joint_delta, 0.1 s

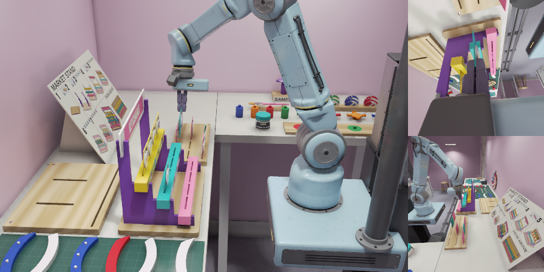R joints -4 18 -36 111 5 76 23, 451 -131 1016, 2 26 -97, -100 -1 -3, 1. Torso joints 466. Base. Camera 308 1057 1498, 6 -90 -44, -100 -6 0

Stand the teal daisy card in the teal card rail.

R431470513533514458586499 B500500500
